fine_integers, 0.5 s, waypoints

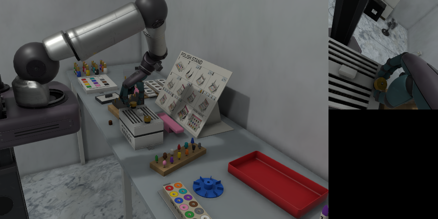R 428 203 124, 0 -1 -100, -98 21 0, 31, tips 15 24 124, 24 69 126, 7 70 126, -10 40 66, -21 39 59. Base. Camera -23 -860 599, 45 80 -40, 87 -49 1
42793,20342,12379,19754,-24400,112,3057,1490,2382,12433,2355,6906,12583,658,6972,12570,-991,3998,6590,-2132,3879,5925,0,0,0

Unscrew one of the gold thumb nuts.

42708,20437,12474,1381,-31392,42,3070,1463,2362,12435,2355,6961,12580,673,6974,12571,-1000,4005,6566,-2102,3889,5895,-7,0,-1
